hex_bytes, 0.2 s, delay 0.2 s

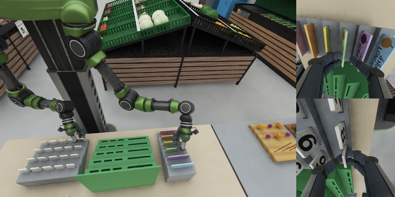R -388 849 427, 27 95 -13, -7 16 99, 4, tips 0 -11 146, 12 10 147, -12 10 147. L 206 749 352, -15 97 -19, 14 -17 -98, 18, tips 0 18 146, 12 -17 146, -12 -17 146. Base. Camera 1730, 4 72 69, 100 -5 0

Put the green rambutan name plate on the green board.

7957DC72C800800800FF380081A7FD8007F17FB8007EA7FF7FE8047FF800800800DAC800800800800800800800800800800800800
